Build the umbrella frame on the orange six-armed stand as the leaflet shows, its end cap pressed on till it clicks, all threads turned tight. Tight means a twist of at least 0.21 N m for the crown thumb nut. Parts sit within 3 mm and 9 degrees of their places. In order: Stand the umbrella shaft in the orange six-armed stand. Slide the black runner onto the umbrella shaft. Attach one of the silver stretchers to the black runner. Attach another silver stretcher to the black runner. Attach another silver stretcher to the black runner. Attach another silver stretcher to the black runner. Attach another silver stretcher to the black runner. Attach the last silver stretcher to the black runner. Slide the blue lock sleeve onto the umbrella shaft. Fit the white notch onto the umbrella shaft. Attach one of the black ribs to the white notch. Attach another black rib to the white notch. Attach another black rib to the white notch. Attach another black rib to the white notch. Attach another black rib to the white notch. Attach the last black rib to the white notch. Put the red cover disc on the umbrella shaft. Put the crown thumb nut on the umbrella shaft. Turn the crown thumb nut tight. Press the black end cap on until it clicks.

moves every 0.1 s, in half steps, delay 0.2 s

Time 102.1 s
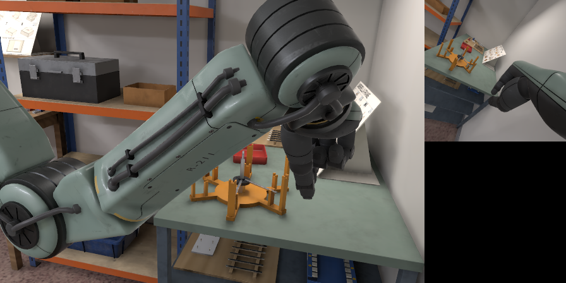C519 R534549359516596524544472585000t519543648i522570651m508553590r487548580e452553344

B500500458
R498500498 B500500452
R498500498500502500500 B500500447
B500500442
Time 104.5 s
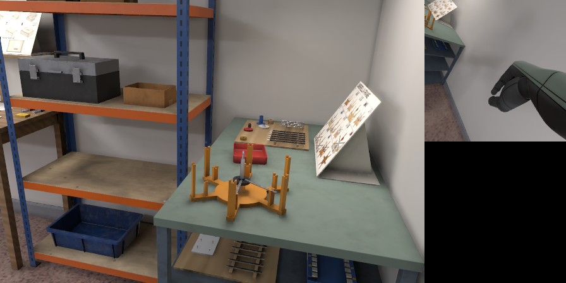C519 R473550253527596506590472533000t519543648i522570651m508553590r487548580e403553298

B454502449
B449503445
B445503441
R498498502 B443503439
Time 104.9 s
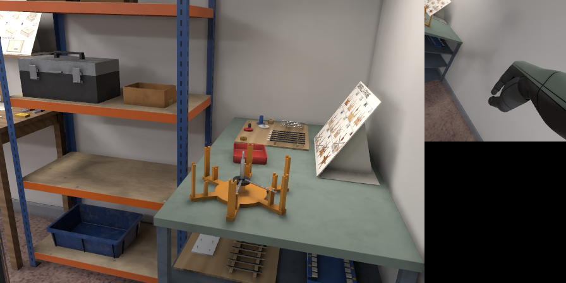C519 R441549255528596502594472518000t519543648i522570651m508553590r487548580e375553313

B442503437
B441504435
B442504436
B444503440
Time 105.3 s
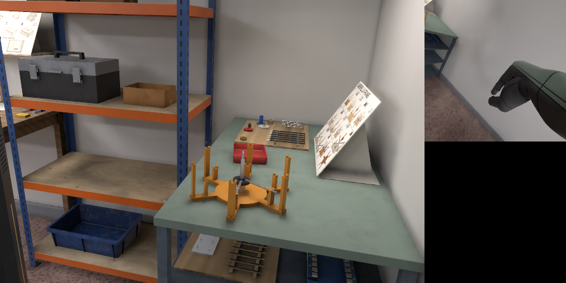C519 R407549264528596497596472501000t519543648i522570651m508553590r487548580e356553329

B447503444
B451503446
B456502452
B462502459
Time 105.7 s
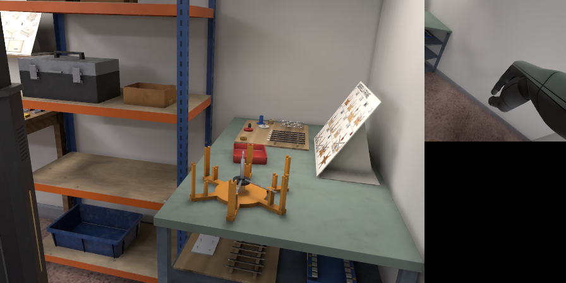C519 R368549282527596491594472481000t519543648i522570651m508553590r487548580e330553359

B468502465
R502502496 B475501473
B482501483
R504502496 B490501489
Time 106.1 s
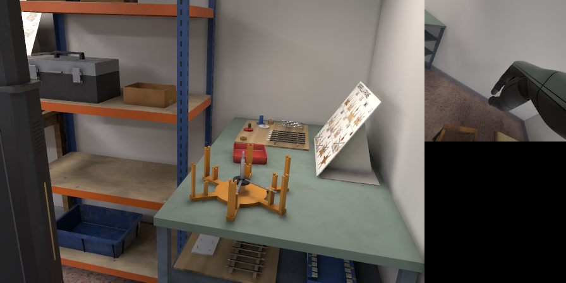C519 R347549296526596488591472469000t519543648i522570651m508553590r487548580e320553376

R504502498 B496501496
B497501503
B495501510
B491501519
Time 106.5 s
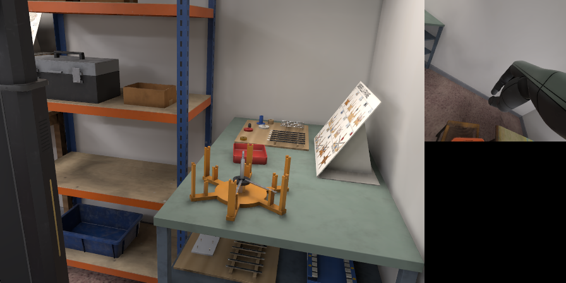C519 R345549300525596487590472467000t519543648i522570651m508553590r487548580e319553379

B487500527
R504498502 B484500535
R504500500500498500500 B481500541
B478500547
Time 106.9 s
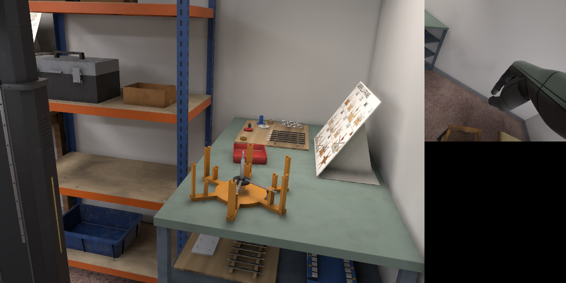C519 R356549305526596489592472473000t519543648i522570651m508553590r487548580e327553383

B475499554
B472499561
R502498504 B471498565
R502498502 B469498568
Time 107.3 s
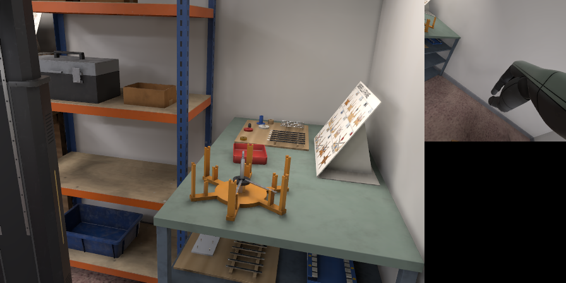C519 R375550316528596492595472484000t519543648i522570651m508553590r487548580e336553390

B468498569
B467498571
B467497572
B466497572
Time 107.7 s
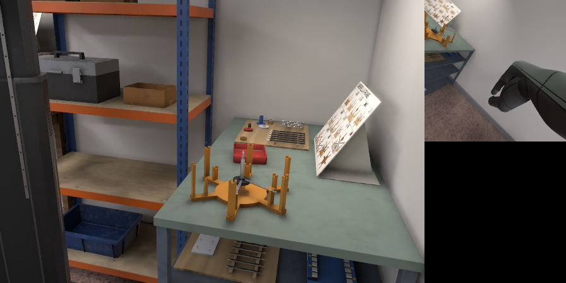C519 R408549342528596498596472505000t519543648i522570651m508553590r487548580e356553408

B466497569
B467497567
B469497565
B470497561
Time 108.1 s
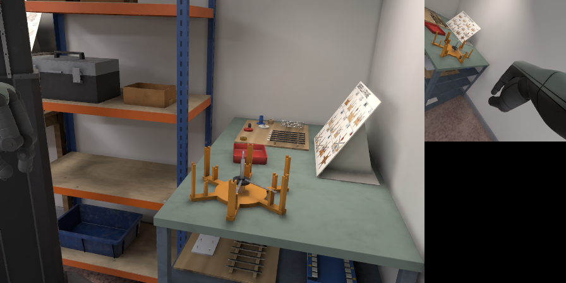C519 R435549374528596504593472525000t519543648i522570651m508553590r487548580e370553427

B471498556
B474498551
B476498547
B479498541
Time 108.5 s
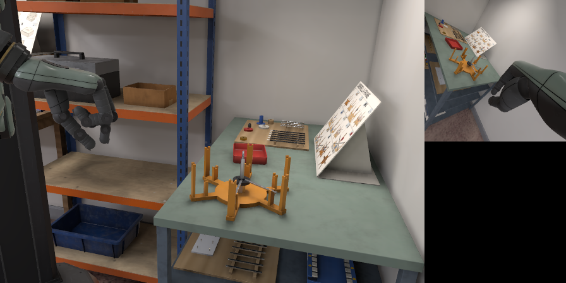C519 R450549403527596509587472540000t519543648i522570651m508553590r487548580e376553441

R498500498 B482498534
B485499528
B488499522
B492499516
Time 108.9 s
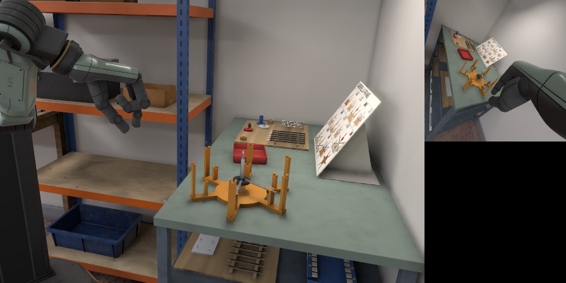C519 R458549427525596512581472552000t519543648i522570651m508553590r487548580e380553456

R500502496 B496499509
B499499504
B502499505
B505499511
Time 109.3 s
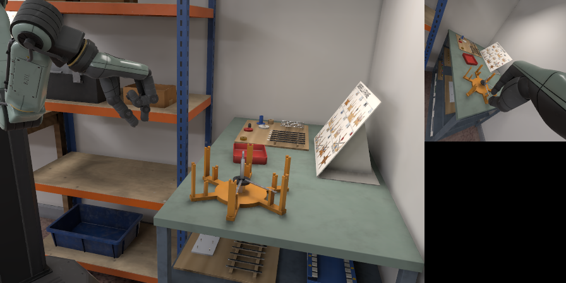C519 R460549437525596514578472556000t519543648i522570651m508553590r487548580e381553461

B508499518
B511499525
R504500502 B514499531
B517500537
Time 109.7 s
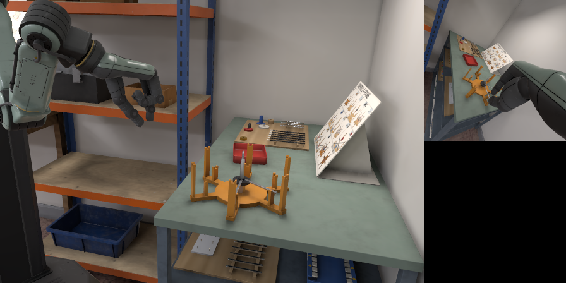C519 R465549439525596515576472558000t519543648i522570651m508553590r487548580e386553462

B520500542
B522500547
B524500553
R500502502 B526501559
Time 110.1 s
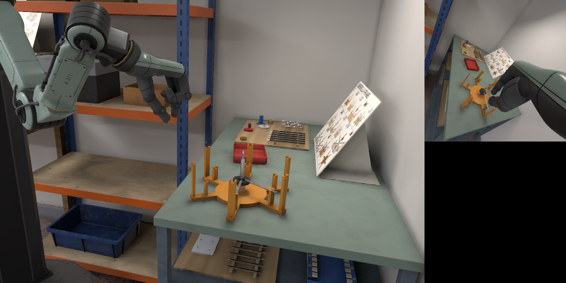C519 R480549450523596517570472566000t519543648i522570651m508553590r487548580e401553464

B528501564
R502500504 B529502566
B531502569
B532502571
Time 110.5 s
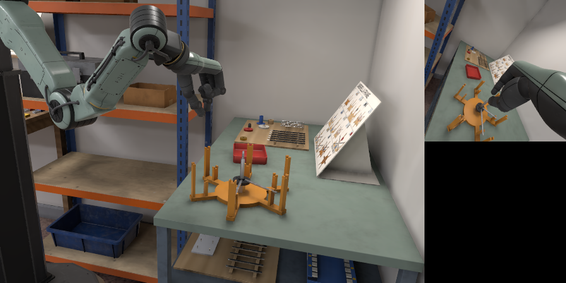C519 R498549468520596520560472575000t519543648i522570651m508553590r487548580e415553470

B533503573
B534503574
B535503572
B534503572
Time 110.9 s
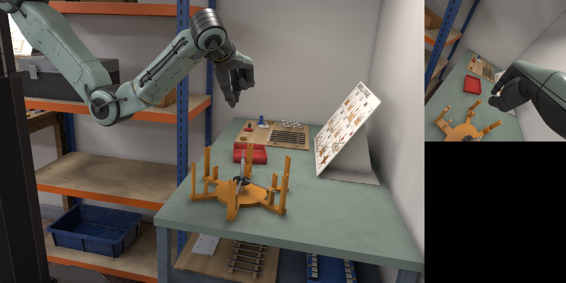C519 R521549501515596524541472587000t519543648i522570651m508553590r487548580e442553486

B534503571
B534503569
B533503567
B531503564
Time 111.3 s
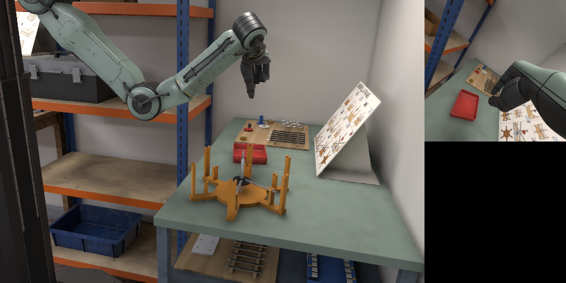C519 R535549536509596527521472593000t519543648i522570651m508553590r487548580e462553504

B530503561
B529503557
B527502552
R500500498 B525502547
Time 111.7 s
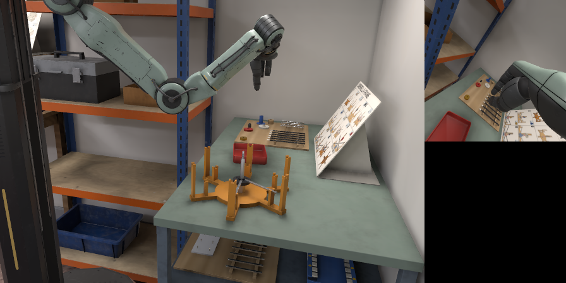C519 R541549570504596528502472596000t519543648i522570651m508553590r487548580e475553524

B523502544
B521502540
B518502535
B515501530
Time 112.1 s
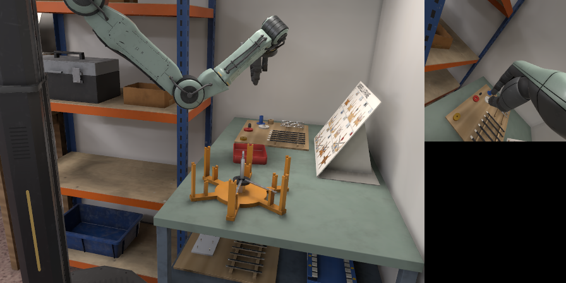C519 R541549596500596528488472595000t519543648i522570651m508553590r487548580e483553540

R500498498 B513501524
B510501519
B507501514
R500500498 B504501509
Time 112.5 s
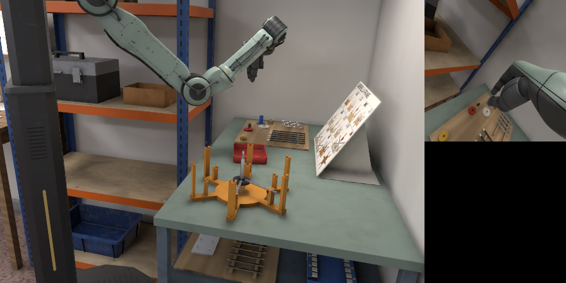C519 R540549612497596528480472594000t519543648i522570651m508553590r487548580e486553549

hold
hold
R518502507500506494500 B500500500
R541510517498514490500
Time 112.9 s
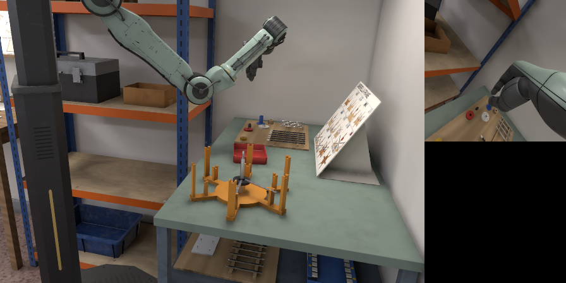C519 R540549615497596528478472593000t519543648i522570651m508553590r487548580e487553551

R561524532496522486500
R575534542497530480500
R585540549495534476500
R588544555493536474500
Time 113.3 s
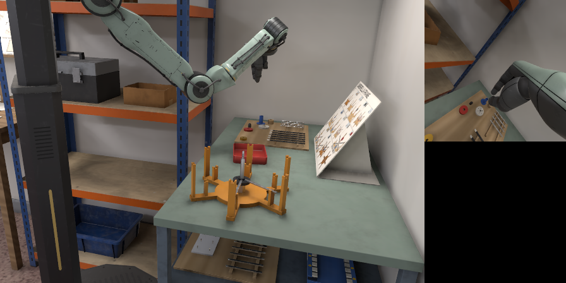C519 R551553620508596526488475596000t519543648i522570651m508553590r487548580e487552554

R590544559491536472500
R590542557491536472500
R584534551491532472500
R575528544491528474500
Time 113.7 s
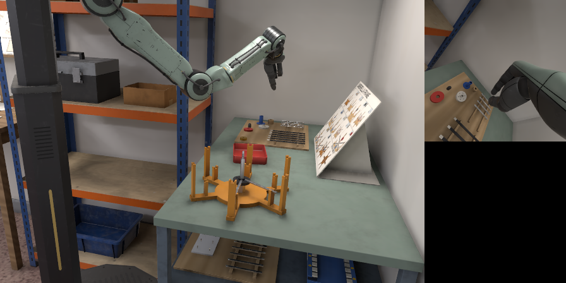C519 R569562630527595516507481598000t519543648i522570651m508553590r487548580e486551559

R563522536493522478500
R553520528493516482500
R541516519494510486500
R526512513498506490500
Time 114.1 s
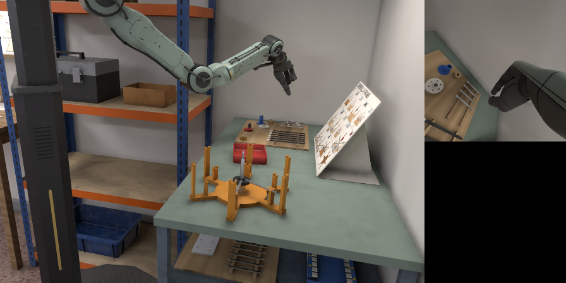C519 R587568638544590502524486596000t519543648i522570651m508553590r487548580e487546568

R512506504500504494500
hold
R500500500500500498500
hold
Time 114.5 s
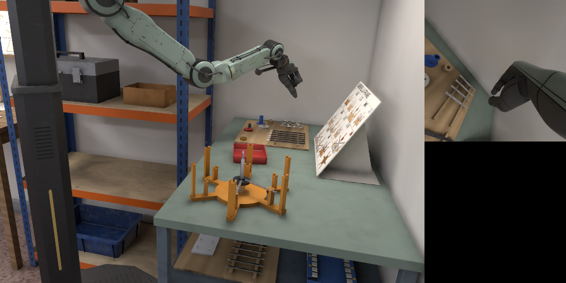C519 R594571641550586496529487595000t519543648i522570651m508553590r487548580e488543571

R500502500
R500508500e500508500
R500520500e500522500
R500534500e500536500
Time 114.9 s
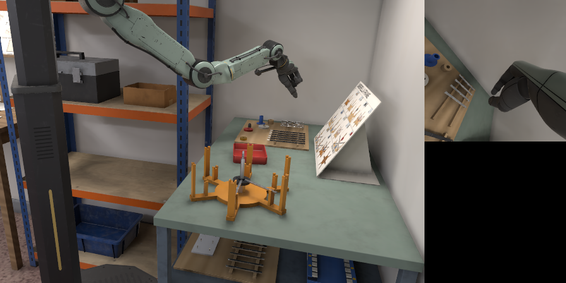C519 R594571641551586496529487595000t519543648i522570651m508553590r487548580e487543571

R500546500e498544500
R500554500e498546498
R500548500e498544500
R500542500e500542500
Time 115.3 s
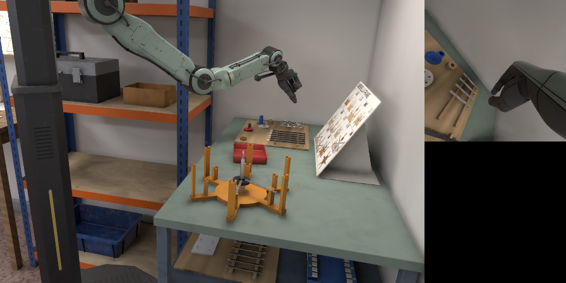C519 R594578641551586496529487595000t519543648i522570651m508553590r487548580e487550571

R500538500e500540500
R500540500e500540500
R500540500e500540500
R500540500e500540500
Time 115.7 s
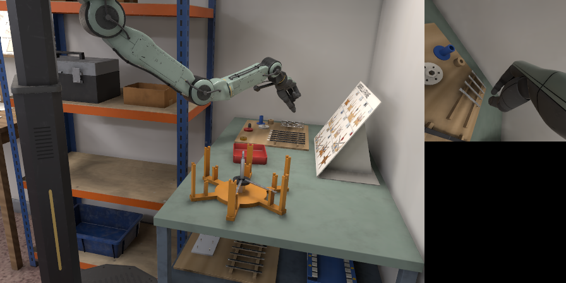C519 R594589641551586497529487595000t519543648i522570651m508553590r487548580e487560570

R500538500e500540500
R500534500e500540500
R500522500e502534500
R500508500
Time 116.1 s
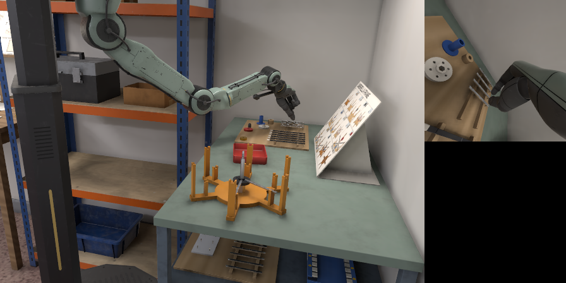C519 R594599641551586497529487595000t519543648i522570651m508553590r487548580e487571571

hold
hold
hold
hold
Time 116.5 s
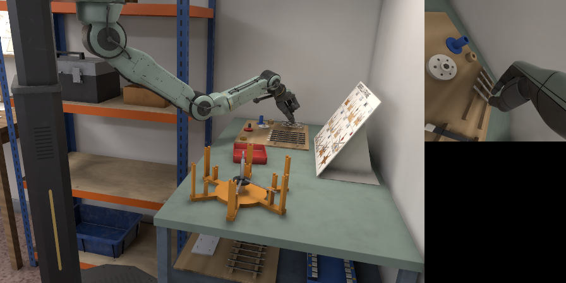C519 R594600641551586497529487595000t519543648i522570651m508553590r487548580e488573571

hold
hold
hold
R500518500
R502534500
